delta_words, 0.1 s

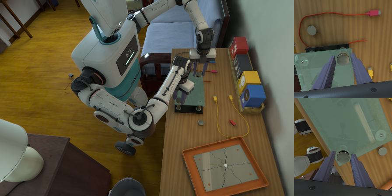R 83 755 511, 0 100 0, 71 0 -71, 41. L 219 755 688, 1 100 0, 100 -1 -9, 41. Base. Camera 861, -10 81 58, 99 12 0

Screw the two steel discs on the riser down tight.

R right 0 tipaway 0 close 40 L right 0 tipaway 0 close 40 B500500500
